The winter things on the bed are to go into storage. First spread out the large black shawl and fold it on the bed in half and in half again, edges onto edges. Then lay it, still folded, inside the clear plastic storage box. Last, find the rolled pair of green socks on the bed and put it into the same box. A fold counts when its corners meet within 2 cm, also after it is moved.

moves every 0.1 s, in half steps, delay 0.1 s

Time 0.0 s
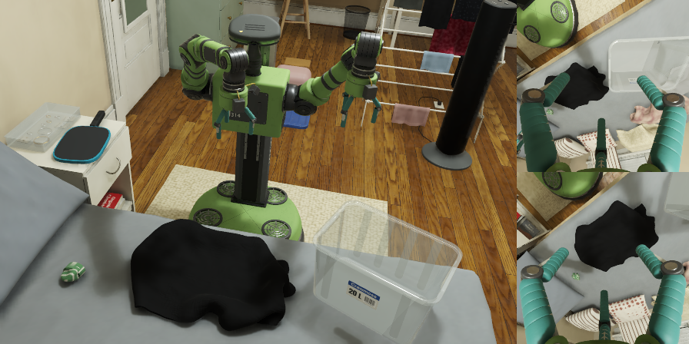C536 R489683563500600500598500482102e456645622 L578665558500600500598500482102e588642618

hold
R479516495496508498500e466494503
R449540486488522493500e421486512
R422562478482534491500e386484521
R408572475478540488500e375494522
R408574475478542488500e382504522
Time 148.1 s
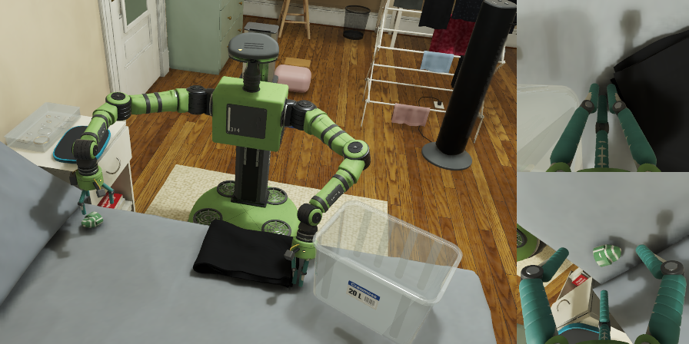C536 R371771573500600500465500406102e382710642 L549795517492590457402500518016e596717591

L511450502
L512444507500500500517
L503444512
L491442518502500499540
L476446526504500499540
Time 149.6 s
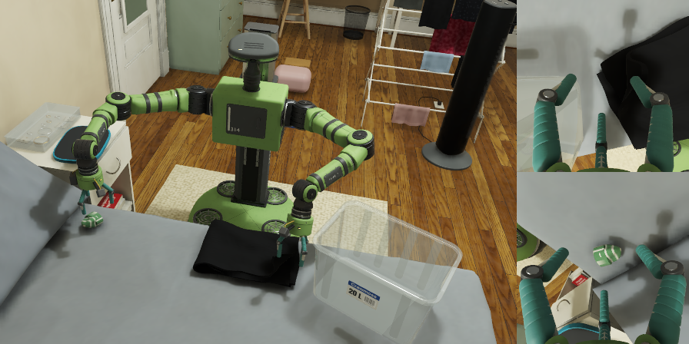C536 R371770573500600500465500406102e382710642 L544778523493594466402500518068e596708591

L491534494541500496482
L491534494539500498500
L491534494535500498500
L493538497528500498500e439520474
L492540498518500498500e454522482
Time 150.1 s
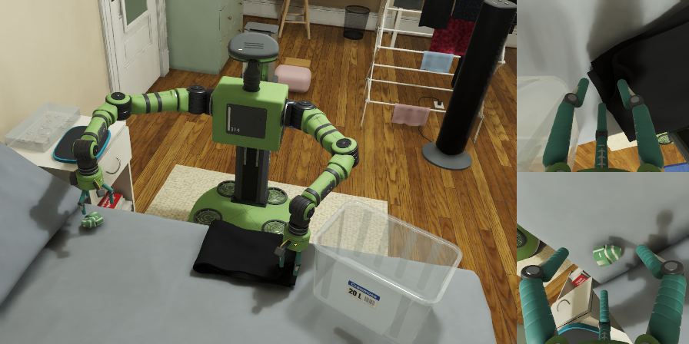C536 R371771573500600500465500406102e382710642 L542785522496600493402497518050e582713584

L496540501e473522489
L496540501e487520495
L497532499500500500500
L497526499500500500491
L494516502503500501500
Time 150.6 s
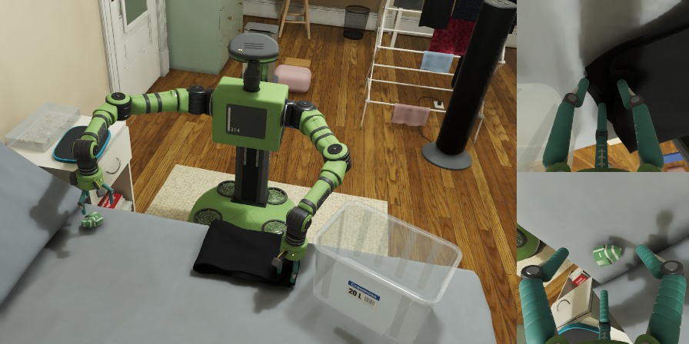C536 R371770573500600500465500406102e382710642 L541792522496600497402496518047e578716582

L494514502503500498490
L491512501504500495490
L491510501501500490490
L491508501499500484490
L491508501497500481490
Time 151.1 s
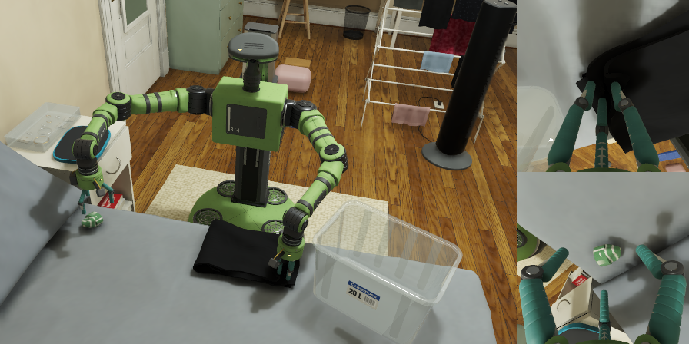C536 R371770573500600500465500406102e382710642 L538792523498600498402499518024e575716581

L491508501497500481490
L492508503498500482490
L495508503499500488492
hold
hold
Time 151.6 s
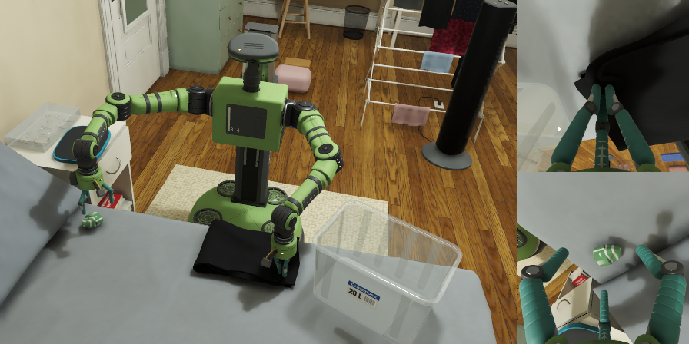C536 R371771573500600500465500406102e382710642 L536791523508600496402509518010e570715580

L501510502501500497495
L501510502501500497495
hold
L501510502500500500500
hold
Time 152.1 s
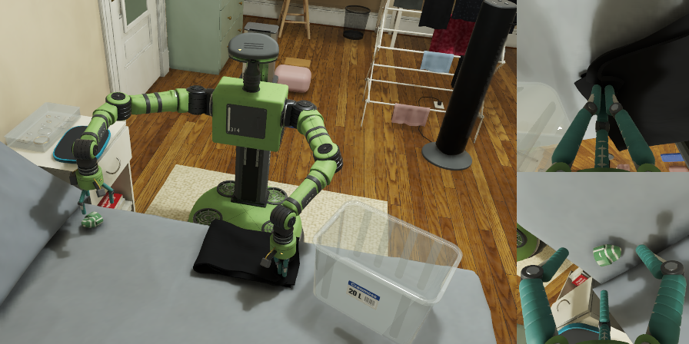C536 R371770573500600500465500406102e382710642 L536791523509600496402510518008e570715580

hold
hold
L504500502
L509492503
L517490503
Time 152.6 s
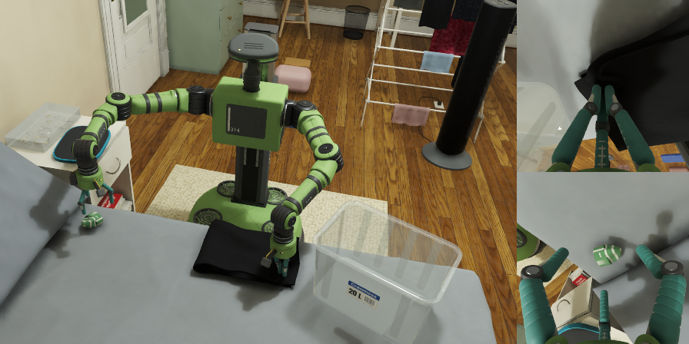C536 R371771573500600500465500406102e382710642 L537791523509600496402509518008e571715580

L521494505502500499500
L523498506
L522502504
L521506503
L516506502
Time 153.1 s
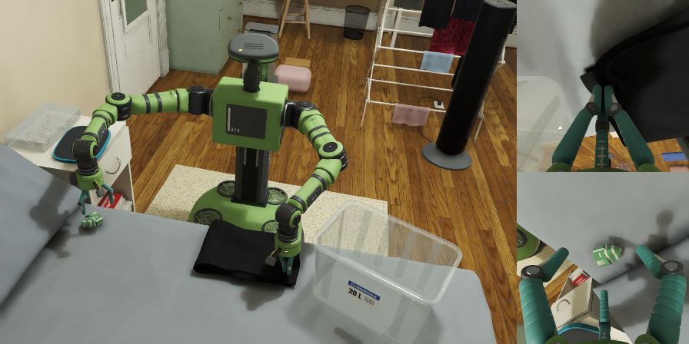C536 R371771573500600500465500406102e382710642 L541790524509600496402509518006e575714581

hold
hold
hold
hold
L508502497496500508500
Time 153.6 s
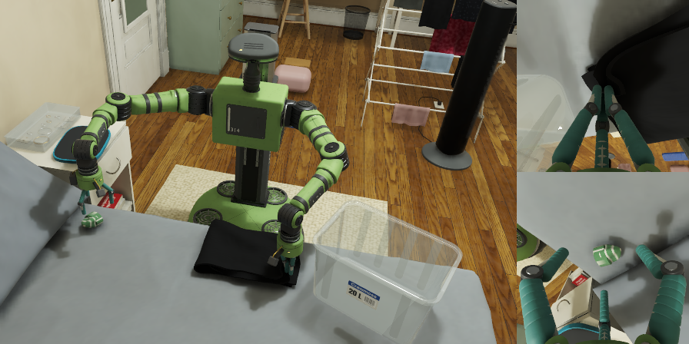C536 R371771573500600500465500406102e382710642 L542790524509600496402509518006e575714581

L514502496492500513509
L517500496492500513500
L511500498496500508522
L503498498
L503496498497500499500
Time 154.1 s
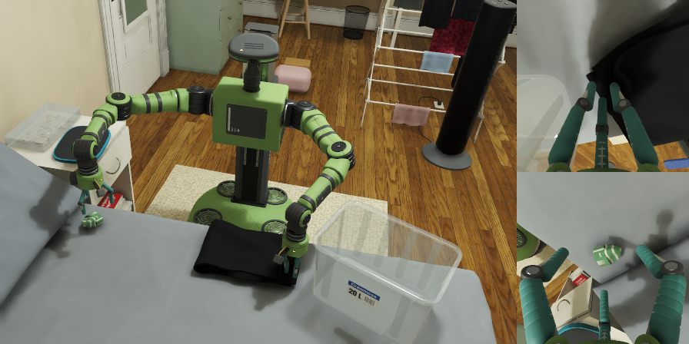C536 R371771573500600500465500406102e382710642 L544790523502600492402504518030e581714583

L513482494484500498500e523476509
L522466490471500496503e546464522
L525446488461500495500
L521436488458502499530
L510432493463502506500
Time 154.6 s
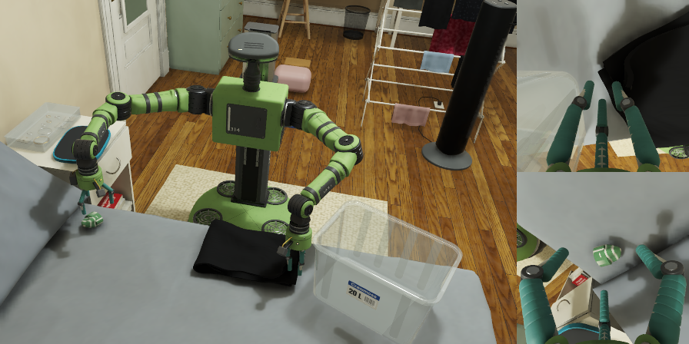C536 R371771573500600500465500406102e382710642 L548783521504596473402509516043e590708588

L498436501467502512537
L488448508476502514500
L485464510482502512500
L487480506491502508500
hold
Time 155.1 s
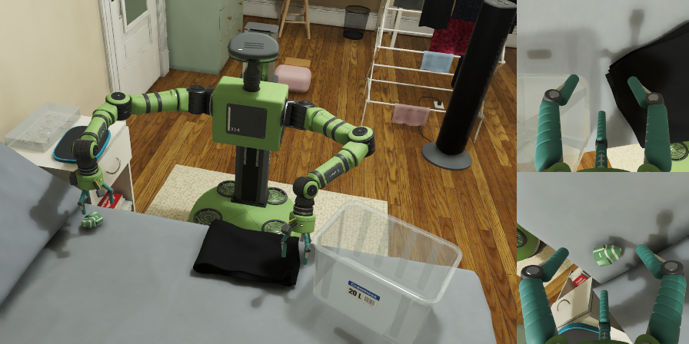C536 R371771573500600500465500406102e382710642 L547772522496590456401504517080e599705594

hold
hold
hold
L501518523513498505505
L502536547527496511511
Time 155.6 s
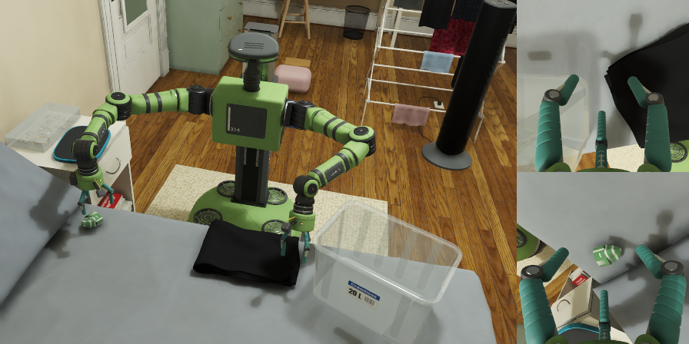C536 R371771573500600500465500406102e382710642 L546772523495590457401502517080e599705594

L504550567539494515500e513512508
L504552570540492516508
L502550571543492517500
L501550569540492516505
L502550564537494516500
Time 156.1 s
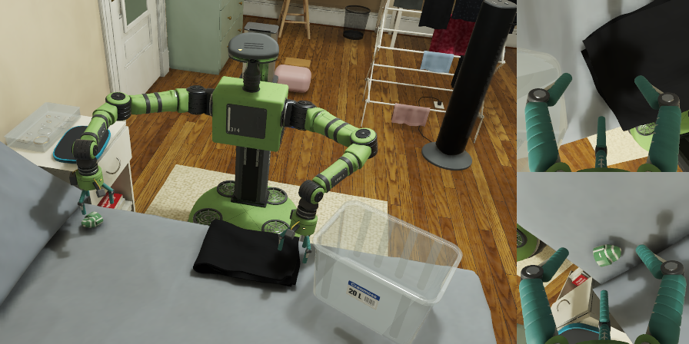C536 R371771573500600500465500406102e382710642 L547783538486598484401487510101e602709595

L501550555532494515500
L501552540525496512500
L501552526517498510500
L499552513508498509500
L499548506503500508500
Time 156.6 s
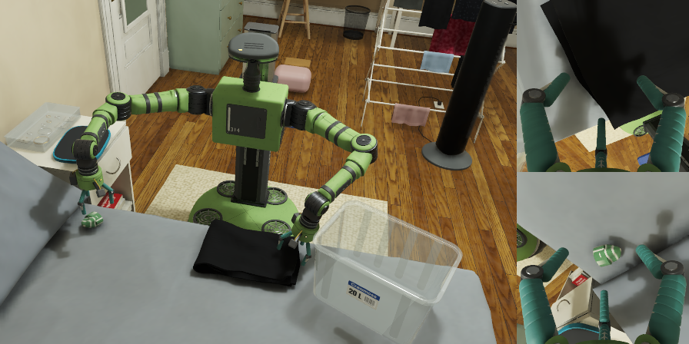C536 R371771573500600500465500406102e382710642 L547794546477597501403477504102e603715596

L498538501e498512497
L500526500501500504500
L500516500
hold
L500506500
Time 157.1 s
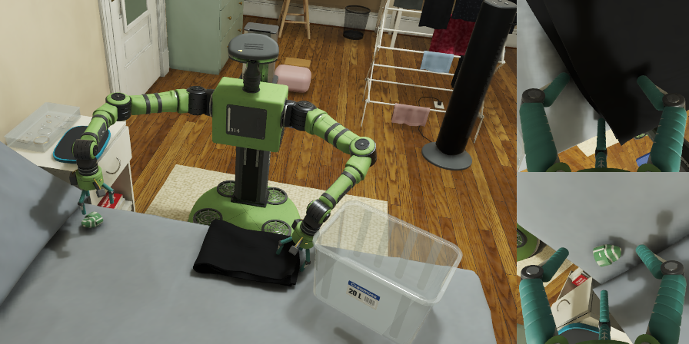C536 R371771573500600500465500406102e382711642 L547799546474596501404474504102e603717596

hold
hold
L496500501500500500490
L490496499499500503490
L486492500501500504490
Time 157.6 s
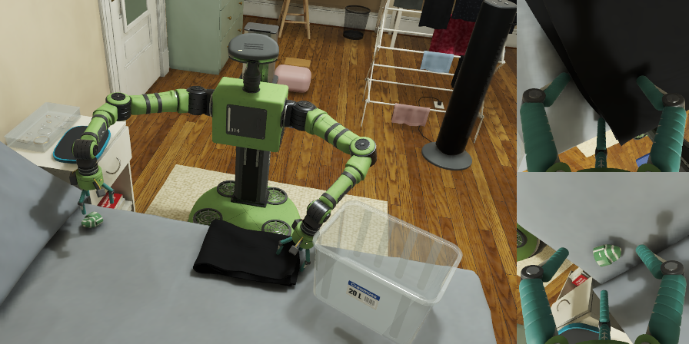C536 R371771573500600500465500406102e382711642 L546799546472596501404472504094e603717596

L486492500502500506490
L483492500502500506490
L484492501500500507490
L484494501500500507490
L484494501500500507490
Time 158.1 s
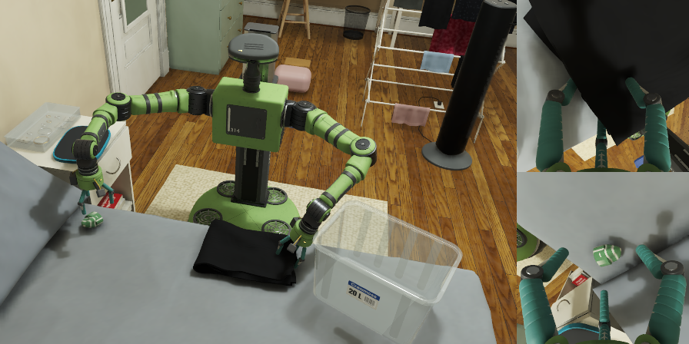C536 R371771573500600500465500406102e382711642 L543796546467595501406467504073e603717596

L483494500501500509490
L484494501501500509490
L488498501500500507490
L493500500499500503490
L497502499500500500490
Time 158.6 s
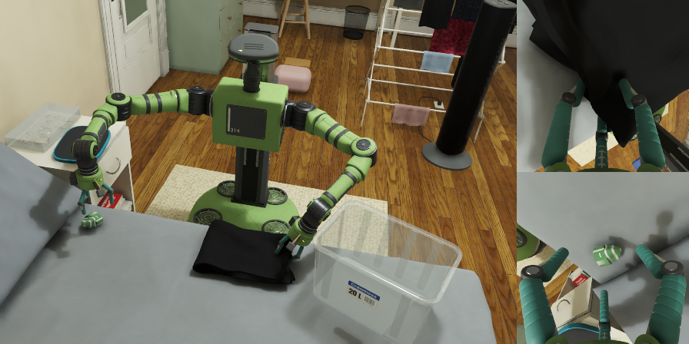C536 R371771573500600500465500406102e382711642 L540795546462593501408462504051e604718596

L498502501500500500490
L500502500500500500490
L500504500500498500490
L502504499502498499490
L502506499501500497490
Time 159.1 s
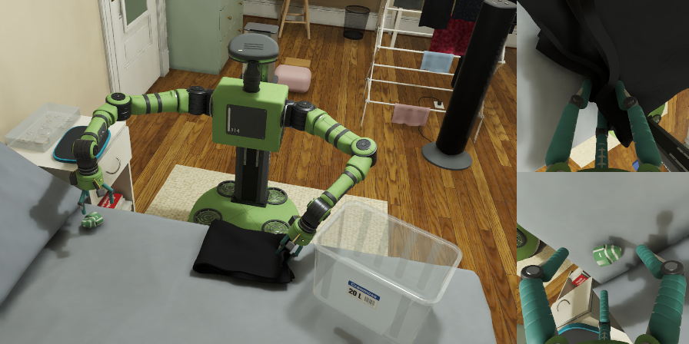C536 R371770573500600500465500406102e382711642 L540795546462592501408462504038e604718596

L502506499501500497500
hold
hold
L503506501
L503506501500500500490
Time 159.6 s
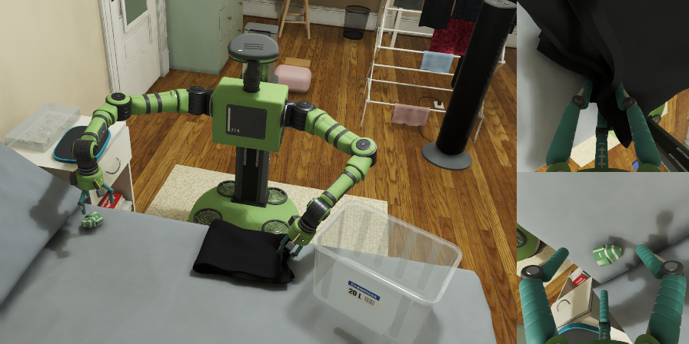C536 R371771573500600500465500406102e382711642 L540795546462593501408462504037e604718596

hold
L503506501502500499490
L503506501501500497490
L503506501501500497490
hold
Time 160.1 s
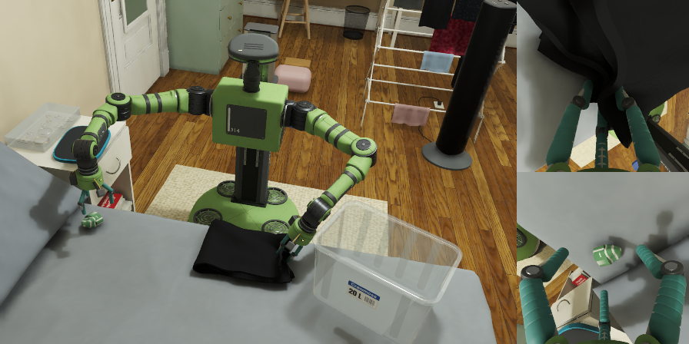C536 R371771573500600500465500406102e382711642 L540795546462592501408462504035e604718596

hold
hold
hold
L494470502501500497500
L485434503501500494500e500466500
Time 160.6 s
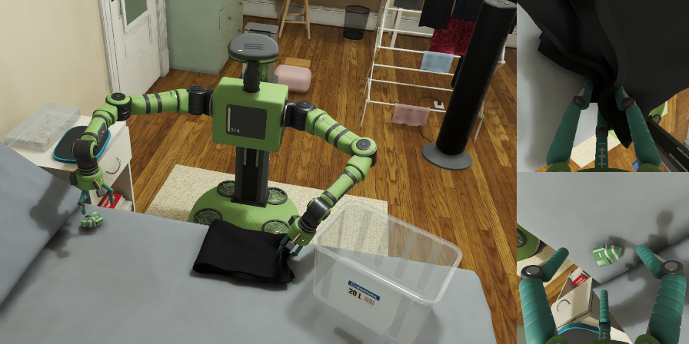C536 R371771573500600500465500406102e382711642 L540794546462592501408462504035e604718596

L478400503500500493500e496452498
L476394504500500493500e492448496
L483426504
L492462503
L498490501
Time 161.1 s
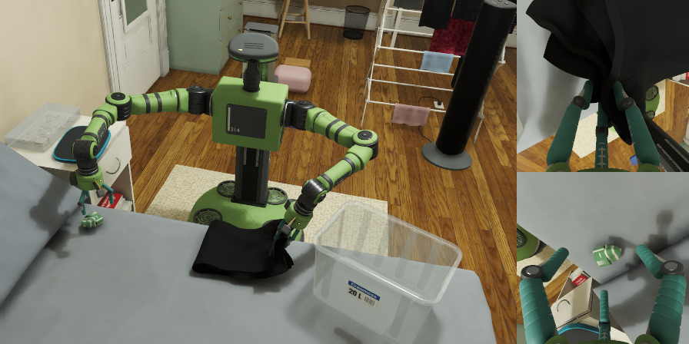C536 R371771573500600500465500406102e382710642 L536777547466594501406466504034e603710596

hold
hold
hold
hold
hold
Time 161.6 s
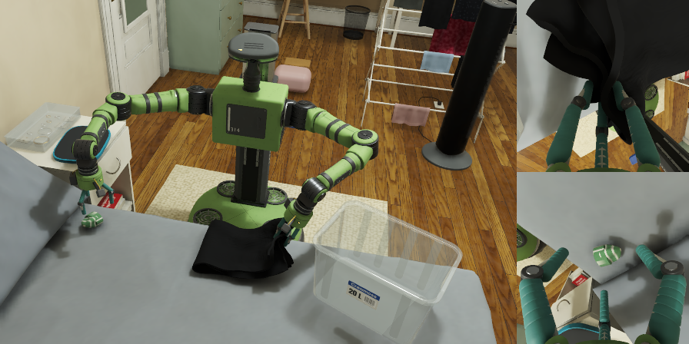C536 R371771573500600500465500406102e382710642 L536777547466594501406466504034e603710596

hold
hold
hold
hold
hold
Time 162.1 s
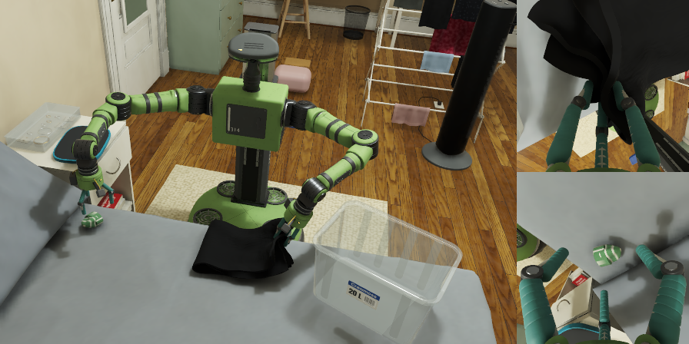C536 R371771573500600500465500406102e382710642 L536777547466594501406466504034e603710596

R489534512500490500500 L491456501497500492500
R478568525500480500500 L482412505494498484500
R470596535500474500500 L471374507491498480500e477432494
R470598535500474500500 L471368510492498477500e468426492
R478592529500480500500 L475370510492498477500e462422494
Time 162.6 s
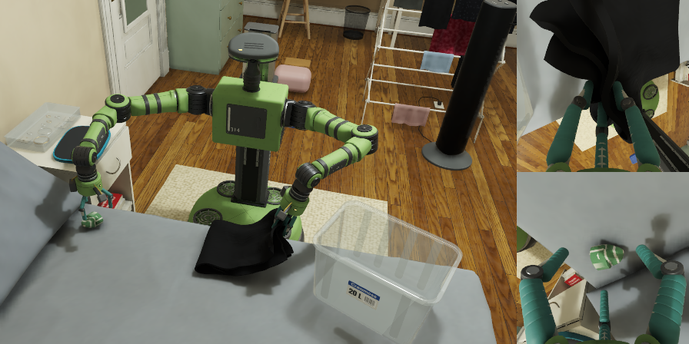C536 R367784577500600500477500403102e380715645 L532760548475597497403475504033e600701595

R483584521500484500500 L478370507491496480490e462424497
R489574512 L482368505488492482500e463426503
R494564506 L484366506486488483500e464428507
R500548500 L489368505484486484500e465430512
R500534500500500500478 L491370504483484485500e464432515
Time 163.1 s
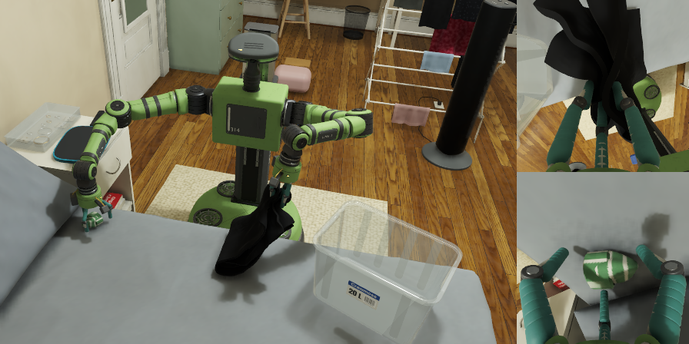C536 R365799580500600500484500401102e380721645 L528732550489599487401489500032e592685596

R500512500 L494380502483478490500e469436518
R500496500500500500460 L499392498484472494500e473444521
R503492501500500500490 L504410495483464500500
R502496499500500500490 L508424490483460504500
R502496499500500500490 L510432491483456507500
